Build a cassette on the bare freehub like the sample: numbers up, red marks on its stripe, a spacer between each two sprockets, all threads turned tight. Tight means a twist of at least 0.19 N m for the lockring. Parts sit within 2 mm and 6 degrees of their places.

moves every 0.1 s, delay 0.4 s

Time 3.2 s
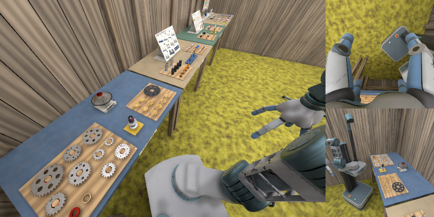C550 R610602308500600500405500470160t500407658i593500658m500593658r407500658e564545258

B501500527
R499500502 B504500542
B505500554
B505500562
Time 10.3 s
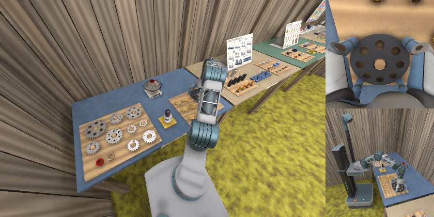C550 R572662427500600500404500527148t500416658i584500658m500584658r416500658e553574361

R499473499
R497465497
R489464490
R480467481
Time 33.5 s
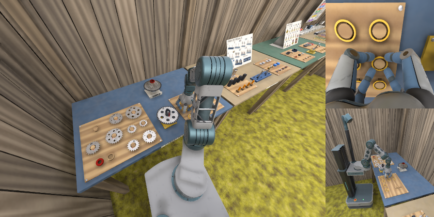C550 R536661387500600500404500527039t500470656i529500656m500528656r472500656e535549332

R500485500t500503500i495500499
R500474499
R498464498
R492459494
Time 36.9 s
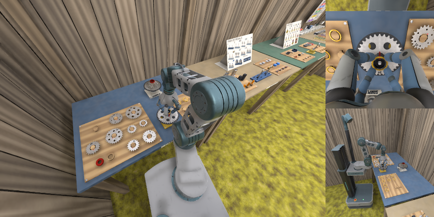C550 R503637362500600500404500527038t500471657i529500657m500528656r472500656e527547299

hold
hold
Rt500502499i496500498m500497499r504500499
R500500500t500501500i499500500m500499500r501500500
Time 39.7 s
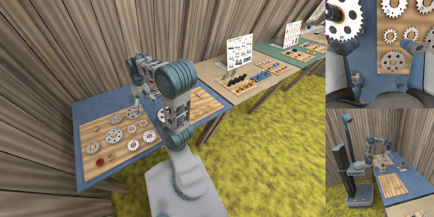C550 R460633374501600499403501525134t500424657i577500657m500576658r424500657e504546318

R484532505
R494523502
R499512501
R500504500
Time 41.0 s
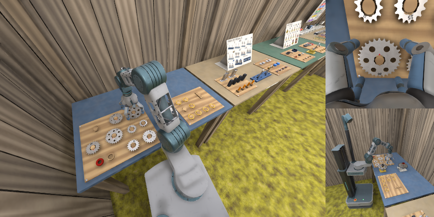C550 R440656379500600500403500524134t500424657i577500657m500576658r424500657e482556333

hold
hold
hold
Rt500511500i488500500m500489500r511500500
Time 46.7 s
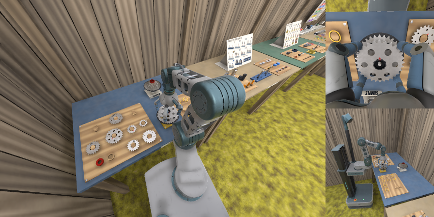C550 R503637362500600500404500527119t500431657i569500658m500569658r431500657e527547299

R500510500i493501501r507501501
R500512500i493501500r508501500
R500511500i493501500r508501500
R500507499i493501500r508501500
Ri493501500r507501500
R500500500i493501500r507501500
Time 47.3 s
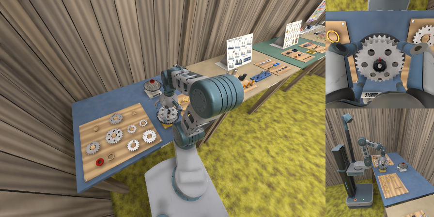C550 R503640362500600500404500527119t500431657i569500658m500569658r431500658e527546300

Ri493501500r508501500
Rt500503500i495501500m500495500r506501500
Rt500501500i498500500m500498500r502500500
Rt500499500i501500500m500501500r499500500
Rt500497500i503500500m500503500r497500500
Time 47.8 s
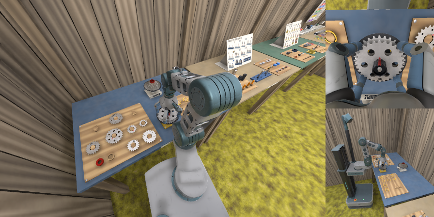C550 R503643362500600500404500527119t500431657i569500658m500569658r431500658e526546302

Rt500495500i505500500m500505500r495500500
Rt500493500i507500500m500507500r493500500
Ri505500500
hold
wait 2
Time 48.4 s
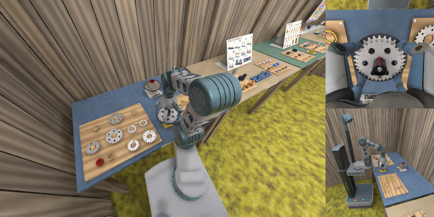C550 R503643362500600500404500527125t500428657i572500658m500572658r429500657e526546302

R500493500t500506500i494500500m500495500r506500500
R501484500t500512500i488500500m500489500r512500500
R508475501t500512500m500489500r512500500
R517470503t500512500i489500500m500489500r512500500
R530472505t500512500i488500500m500489500r512500500
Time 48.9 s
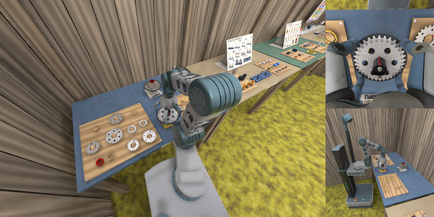C550 R503643362500600500404500527135t500423657i576500658m500577658r423500657e526546302

R541480507t500512500i488500500m500489500r512500500
R547491508t500512500i488500500m500489500r512500500
R549501508t500512500i488500500m500488500r512500500
R548512508t500512500i488500500m500488500r512500500
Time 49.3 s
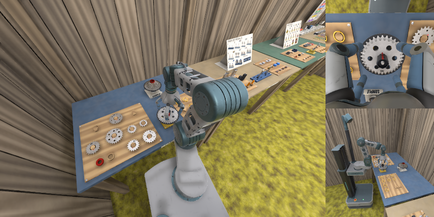C550 R506633363500600500404500527111t500436657i565500658m500566658r435500658e529547297

R545522508t500512500i488500500m500488500r512500500
R539531507t500505500i489500500m500487500r511500500
R531538505t500505500i494500500m500494500r506500500
R521542503i496500500m500494500r504500500
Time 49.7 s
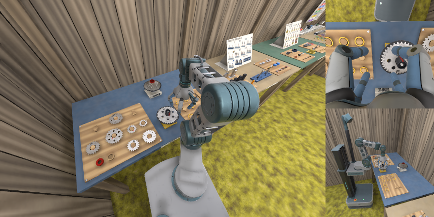C550 R525628366500600500404500527083t500451657i551500658m500553658r449500658e534547296

R513541502t500505499i494500498m500494498r506500498
R506532501t500501500i499500500m500498500r501500500
R501521500
R499510500
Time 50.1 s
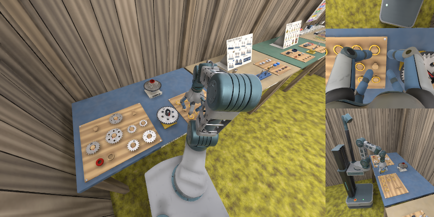C550 R542641369499600499404500527059t500461657i538500658m500539658r462500658e538546304

R499503500t500499500
R500500500500499500500
hold
hold
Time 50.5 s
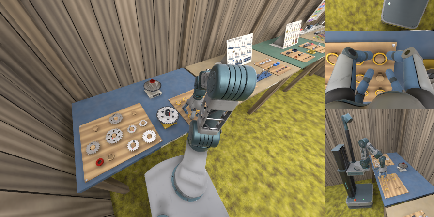C550 R546655369500600499404500527053t500464657i536500657m500536657r464500657e540546313

R500505500
R500511499
R500513500
R500511500
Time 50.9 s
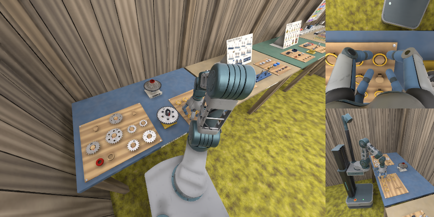C550 R546656369500600500404500526055t500463657i537500658m500537658r464500658e540546313

R500507500
hold
hold
Rt500506500i494500500m500493500r506500500
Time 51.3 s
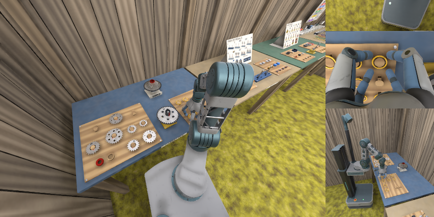C550 R546659369500600500404500527055t500463657i537500658m500537658r464500658e540546316

Rt500502500i498500499m500497499r502500499
Rt500504499i492500498m500492498r507500498
Rt500504499i492500498m500492498r508500498
Rm500493498
Rt500503501i498500501m500497501r502500501
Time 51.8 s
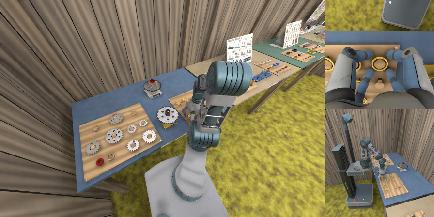C550 R546661369500600500404500527052t500464657i536500658m500536658r464500658e540546318

Rt500498501i502500501m500502501r498500501
Rt500501499i497500499m500497499r503500499
R500499500t500503499i494500498m500495498r506500498
R500493500t500504499i493500498m500494498
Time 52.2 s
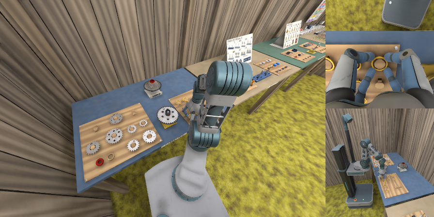C550 R546661369500600500404500527039t500470657i529500656m500528656r471500656e540546318

R500485500
R499473500
R497463500
R488458498
R478459496
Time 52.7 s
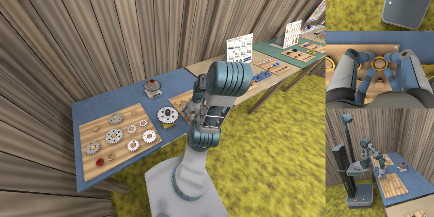C550 R546660369500600500404500527038t500470657i528500657m500528657r471500657e540546316

R467464495
R460470494
R455477493
R452483492
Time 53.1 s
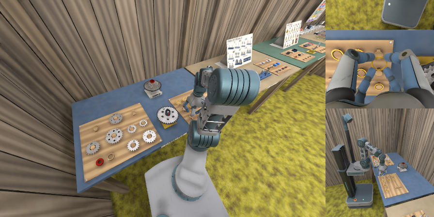C550 R544645369500600500404500527038t500470657i528500657m500527657r471500657e538545306

R451489492
R451495492
R458504493
R468511494
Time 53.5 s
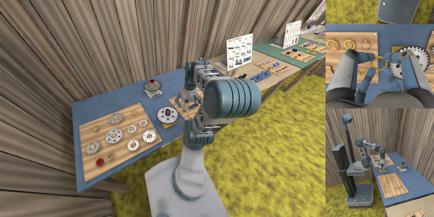C550 R528632366500600500404500527038t500470657i528500657m500527657r471500657e534547297

R482514497
R493514499
R498509500
hold
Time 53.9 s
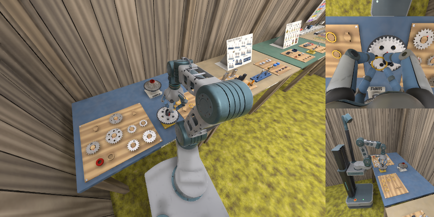C550 R508630363500600500404500527038t500470657i528500657m500527657r471500657e530547296

hold
hold
R501501500
R500503500
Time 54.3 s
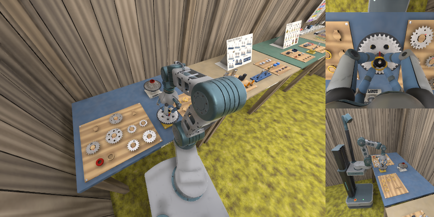C550 R503635362500600500404500527038t500470657i528500657m500527657r471500657e528547299

R500504500
R500503500
R500502500
hold
hold
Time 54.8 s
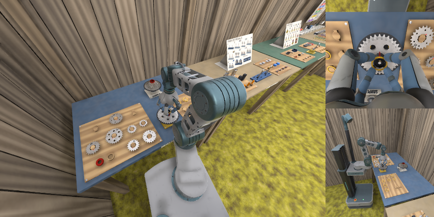C550 R503636362500600500404500527038t500470657i528500657m500527657r471500657e528547299

hold
R500504500
R500509500
R500512500
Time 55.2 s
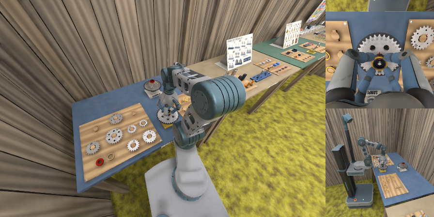C550 R503637362500600500404500527038t500470657i528500657m500527657r471500657e527547299

R500511500
R500506500
R500502499
hold
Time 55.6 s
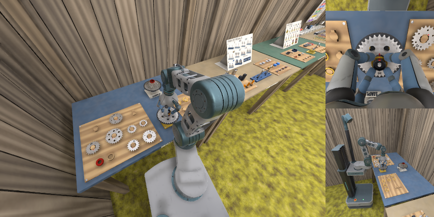C550 R503639362500600500404500527038t500470657i528500657m500527657r471500657e527547300

hold
Ri496500499m500497499r504500499
Rt500501500i499500500m500499500r501500500
Rt500499500i501500500m500501500r499500500
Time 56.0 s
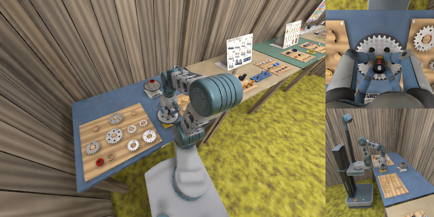C550 R503642362500600500404500527038t500470657i528500657m500527657r471500657e527546301

Rt500497500i503500500m500503500r497500500
Rt500495500i505500500m500505500r495500500
Rt500494500i507500500m500507500r494500500
hold
Rm500504500r497500500
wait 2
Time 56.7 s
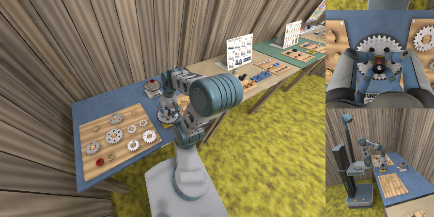C550 R503642362500600500404500527046t500466657i532500657m500531657r467500657e527546301

R500492500500501500500t500494500i507500500m500507500r493500500
R498483500t500482500i519500500m500519500r481500500
R492474497500503500500t500471500i529500500m500530500r470500500
R483469494500506500500t500475500i526500500m500526500r474500500
R470473490500507500500
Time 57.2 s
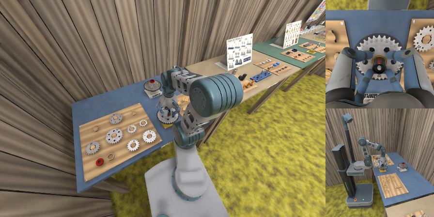C550 R503642362500600500404500527054t500463657i536500657m500536657r464500657e527546301

R458481486500508500500
R451491483500508500500
R449499482499508500500
R450505482499508500500
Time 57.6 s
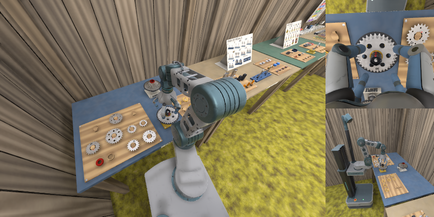C550 R499631361500600500405500532106t500437658i561500658m500561658r439500658e527547297

R450509482500508500500
R450511482500508501500
R450513483500508501500
R451516484500508501500
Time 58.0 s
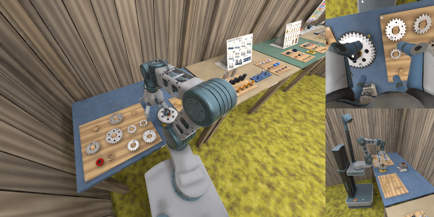C550 R479626354500600500410500543117t500432657i568500658m500568657r432500657e521547297

R452518483500508501500
R453519483500508501500
R453521484500508501500
R454523485500508501500
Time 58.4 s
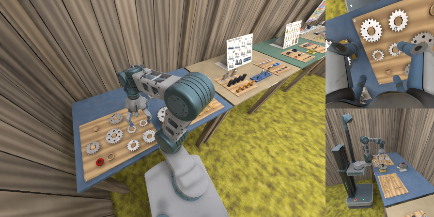C550 R458631346501600500416501554118t500432657i568500658m500568657r432500657e509546300

R455525485500508501500
R459527486500508501500
R465528488500507501500
R478524493500505501500
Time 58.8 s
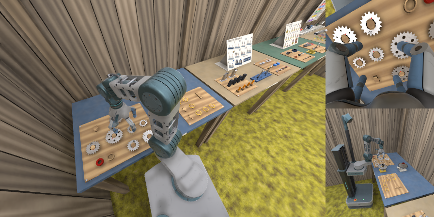C550 R437639339501600500423501564118t500432657i568500658m500568657r432500657e492546303

R490518497
R498510500
R500503501500500501500
R500500501
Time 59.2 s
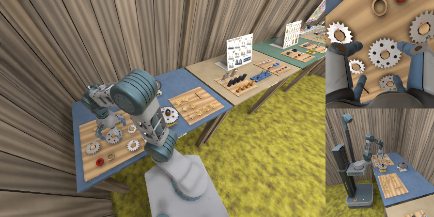C550 R419651333501600500431501573118t500432657i568500658m500568657r432500657e474549306

hold
R501500500
hold
R501503500
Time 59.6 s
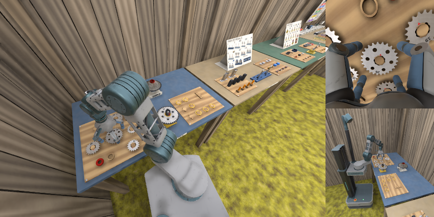C550 R416656332501600500433501574118t500432657i568500658m500568657r432500657e470550307

R500508500
R500511500
R500512500
R501510500
hold
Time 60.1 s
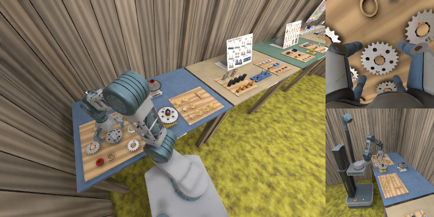C550 R417656332500600500433500574118t500432657i568500658m500568657r432500657e470550307

hold
hold
Rt500506500i494500500m500493500r506500500
Rt500502500i498500500m500497500r502500500
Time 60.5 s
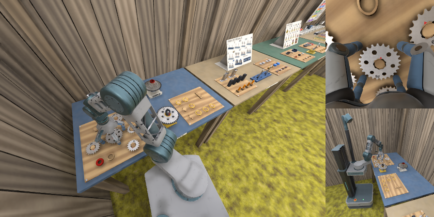C550 R417661332500600500433500574118t500432657i568500658m500568657r432500657e468551308

Rt500505500i493500500m500492500r508500500
Rt500506500i491500500m500490500r510500500
Ri491500500r510500500
Rt500507500i491500500m500491500r509500500
R500499500m500491500
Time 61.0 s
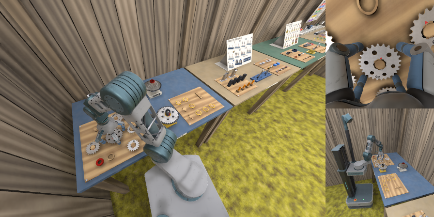C550 R417661332500600500433500574111t500435657i566500658m500565657r434500657e468551308

R500492500
R500483500
R501471501501499500500
R505462502500497500500
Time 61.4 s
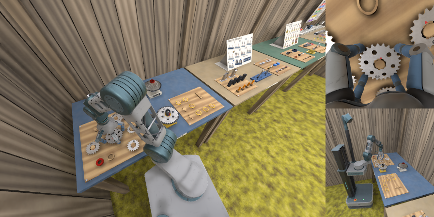C550 R417661332500600500433500574103t500439657i561500658m500561657r439500657e468551308

R518461506500494500500
R532466512500491500500
R542472515500489500500
R548477517500488499500
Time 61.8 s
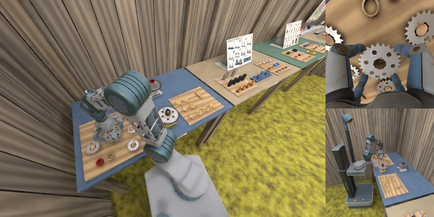C550 R417652332500600500432500573103t500439657i561500658m500561658r439500658e472550306

R551482518500488499500
R552485518499489499500
R552488518499489499500e535501492
R552490519500488499500
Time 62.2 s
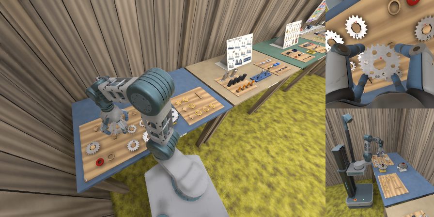C550 R431638337499600500422499563103t500439657i561500658m500561658r439500658e487546303

R553491519500488499500
R554493519500489499500
R553495519500489500500
R552497518500488499500
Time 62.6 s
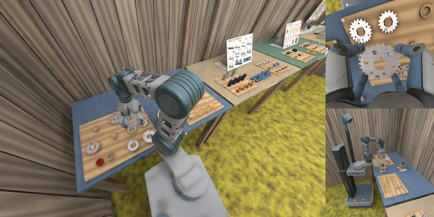C550 R454632345500600500413500549103t500439657i561500658m500561658r439500658e505546300

R553499519500488499500
R552501519500489499500
R548506517500490499500
R540510514500491499500
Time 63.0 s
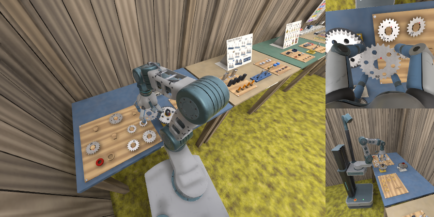C550 R477629353499600500405499532103t500439657i561500658m500561658r439500658e518547297

R524513509501494500500
R510514504501497500500
R502509501
R501503500500500499500
